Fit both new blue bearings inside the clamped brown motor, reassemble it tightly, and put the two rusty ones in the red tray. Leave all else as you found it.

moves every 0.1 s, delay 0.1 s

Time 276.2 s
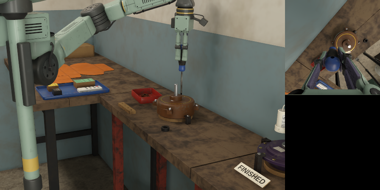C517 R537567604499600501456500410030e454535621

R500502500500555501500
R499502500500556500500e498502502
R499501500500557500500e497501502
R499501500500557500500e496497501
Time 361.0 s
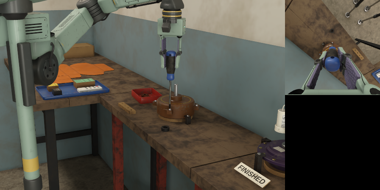C517 R523566567500600502402500521030e451526617

R500500500500446500500e501500499
R500500500500446500500e502502500
R501499501500447500500e500499499
R501500500500447500500e500500500
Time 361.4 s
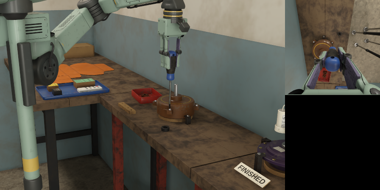C517 R523566567499600501417499445030e452525617

R500500501501447500500e499498499
R500500501501446500500e499499500
R500500501500451500500e499501501
R500502500500468500500
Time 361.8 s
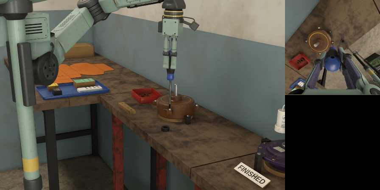C517 R523566567498600501480500402030e452525616

R500505500500493500500e501505502
R500504499500521500500e506513504
R500502499500543500500
R500501499500551500500
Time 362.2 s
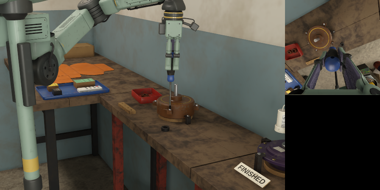C517 R523568567498600500494500400030e452528617

R499501499500554500500
R499501500499554500500e504511503
R500501500499554501500e501505502
R500501500500555501500e500500500
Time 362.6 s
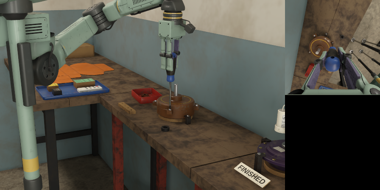C517 R523568567499600502425501433030e456534619

R499501499500555500500e499501501
R499501500500554500500e498500501
R499501500500555501500e499501501
R499501500500554501500e498500501
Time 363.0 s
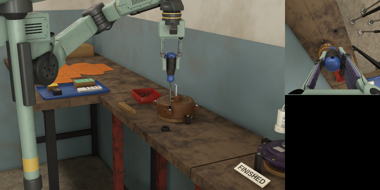C517 R523568567501600502400501509030e455534619

R499501500500555500500e498502502
R499501501500555500500e498501502
R500501501500552501500e499501501
R500501500500534501500
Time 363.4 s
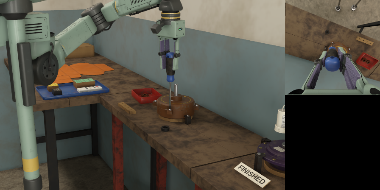C517 R522568567502600501437500577030e454534620

hold
hold
R500501500500502500500
hold
hold
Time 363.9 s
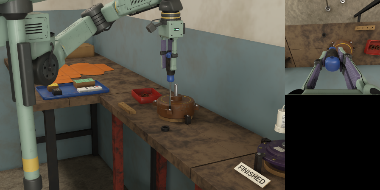C517 R522568567502600501461500592030e454535620

R500493500
R500485499500498500500
R502479494500481501500
R504481487500461501500
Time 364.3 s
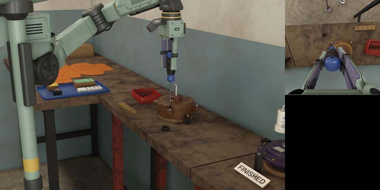C517 R523566567502600500461500592030e454534620

R509495481500451502500
R511503477499449503500
R511505476499449503500e516491484
R511504476500449503500e521501486
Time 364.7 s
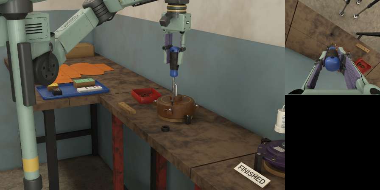C517 R526562559498600500413498549030e458524612

R511505476501450503500e521502485
R511506476502450504500e520502483
R511505475502450504500e519501482
R512505475503448504500e520503482
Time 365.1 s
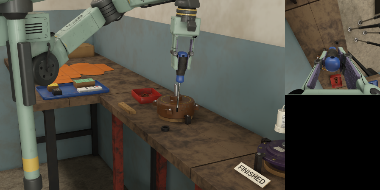C517 R531564549493600498403493476030e467524605

R512505476504448504500e519502482
R511505476504449505500e518504482
R511505475504449505500e517503481
R511506475505449505500e514498480
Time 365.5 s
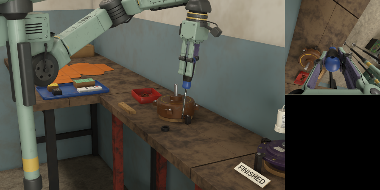C517 R536566538488599496448490415030e475525597

R510505476506450505500e516502480
R511505475506453505500e516504479
R514508469504463506500
R516509465502477506500
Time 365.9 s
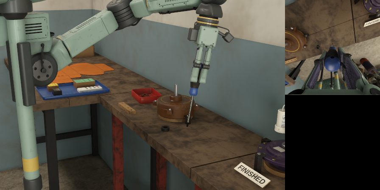C517 R541569527483598493520497402030e483526588

R514515467500490504500
R512522473499497503500
R507525485
R504523496
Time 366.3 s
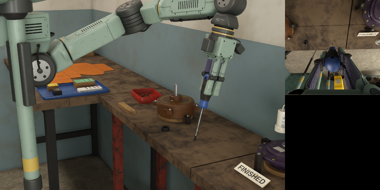C517 R547576514477597490540500408030e491531575

R512518505500500498500
R522513510501500496500
R527515512502500495500
R527518511503500494500
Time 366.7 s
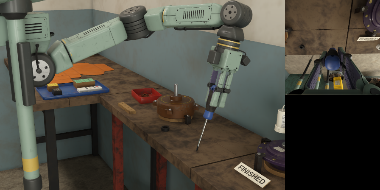C517 R552583514479597490540500408031e493535574

R525521511503500494500
R523523510502501494500
R521525509502501495500
R520526509503500494500
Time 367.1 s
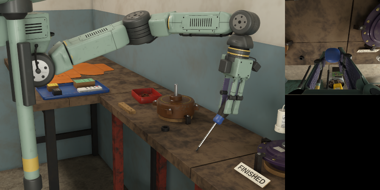C517 R563591519485599493540500408031e496539571

R518528508503500494500
R515528507502500494500
R513530505502500495500
R510531504502500494500
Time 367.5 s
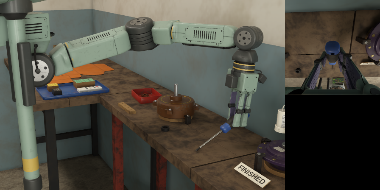C517 R571602523492600497540500408030e498544570

R508531503502500494500
R505529503502500494500
R503518501
R501506500501500498517
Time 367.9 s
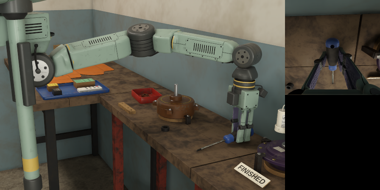C517 R574615524498600499540500408030e498549572

hold
hold
hold
hold
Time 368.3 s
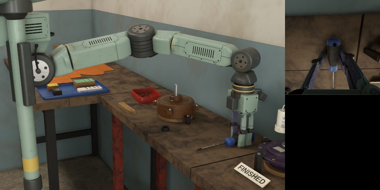C517 R574617524500600500540500408044e498549572

hold
hold
hold
R500488500500506500500
R500475500500513500497
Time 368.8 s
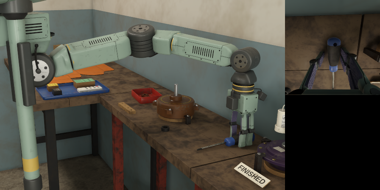C517 R574617524500600500539500408048e498549573

R498463501500519500500
R494460503500523500500
R483465509500526500500
R470473515500527500500
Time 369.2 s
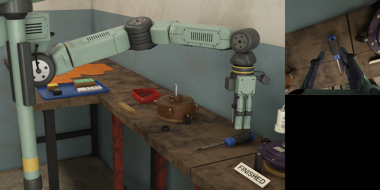C517 R572601525501600500510500400045e496543573

R460485520500527501500
R456495521500528501500
R454500522500528501500
R454501522500527501500
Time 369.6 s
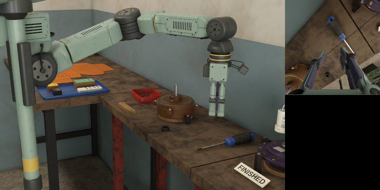C517 R555595533501600500469500405045e487537589

R453501523500528501500
R455500522500527501500
R456501521500527501500
R457502520500526501500
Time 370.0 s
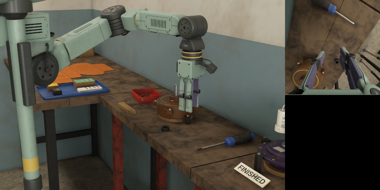C517 R535595543501600500433501426045e474536606

R463505518500522502500
R470507514500518502500
R480511509500514501500
R489513505500511501500
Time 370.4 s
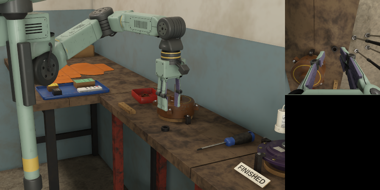C517 R520597550501600500413501450045e462538617

R495509502500506501500
hold
R500500500
hold
R500503500
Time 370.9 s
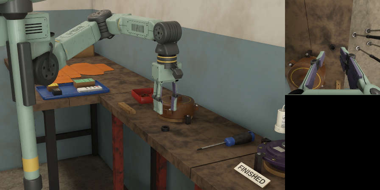C517 R518600550500600500410500457045e460540619

R500512500
R499523499
R499529499
R500529500
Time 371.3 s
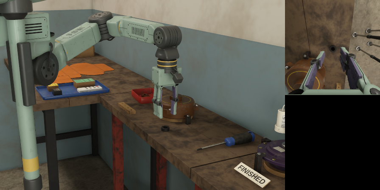C517 R518606550500600500410500457045e460543619

R500524500
R500518500
R500509500
R500503500
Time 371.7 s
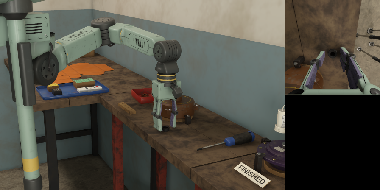C517 R518616550500600500410500457045e461547620

hold
R500500500500500500460
R500500500500500500460
R500500500500500500460
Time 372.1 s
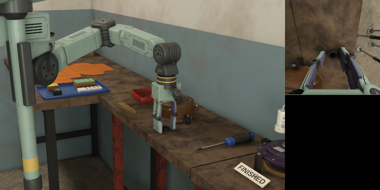C517 R518617550500600500410500457042e462548620

R500500500500500500461
hold
hold
hold
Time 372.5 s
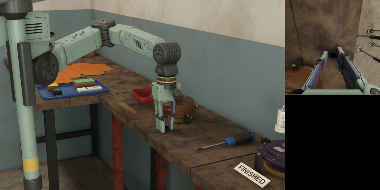C517 R518617550500600500410500457025e462548620

hold
hold
hold
hold
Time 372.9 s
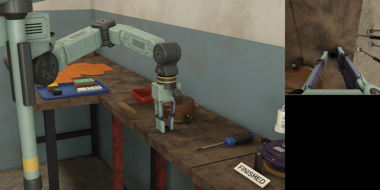C517 R518617550500600500410500457025e462548620

hold
R500488500
R500475500
R500465501
R500460501
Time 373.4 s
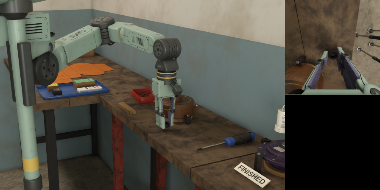C517 R518612550500600500410500457025e461545620

R502457506
R505456513
R508460523
R510467531
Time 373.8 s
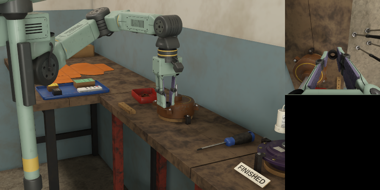C517 R519593553500600500410500457025e458537619

R513475538
R514482542
R514486544
R513490541
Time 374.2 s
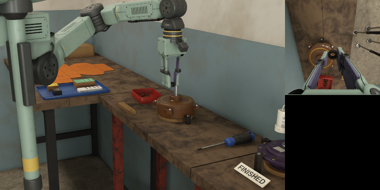C517 R524581569500600500410500457025e452535621

R512496535
R510504528
R506511516
R502513506
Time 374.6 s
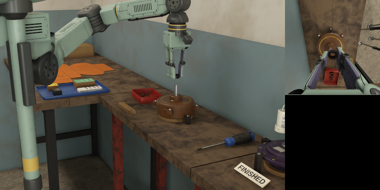C517 R529580584500600500410500457025e450536623

R500509501
hold
hold
R500500500
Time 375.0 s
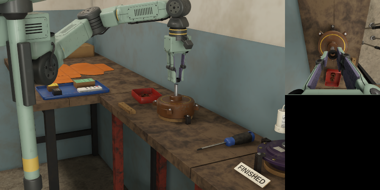C517 R530583586500600500410500457025e449538624

R500501500
R500508500
R500515499
R500520499
R500523500
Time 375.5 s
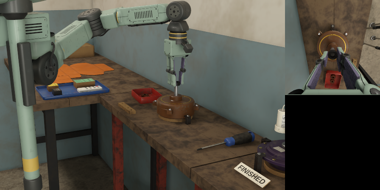C517 R530588586500600500410500457025e449540624

R500521500
R500517500
R499510500
hold
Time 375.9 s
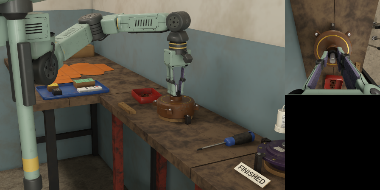C517 R530596586500600500410500457025e449544626

R500500499
hold
R500500500500500500519
hold
hold
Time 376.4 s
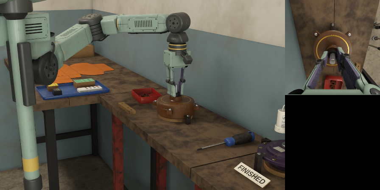C517 R530596586500600500410500457027e449544626

hold
hold
hold
R500498500
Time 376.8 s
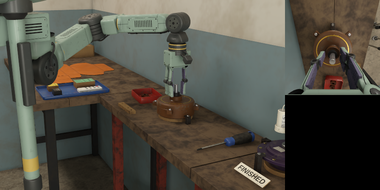C517 R530596586500600500410500457044e449544626

R500488500
R500477500500500500526
R498467499
R494462497
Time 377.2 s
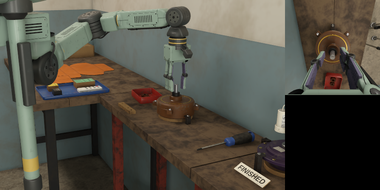C517 R530590586500600500410500457045e449542625

R486462493
R479465490
R477472490
R479478491
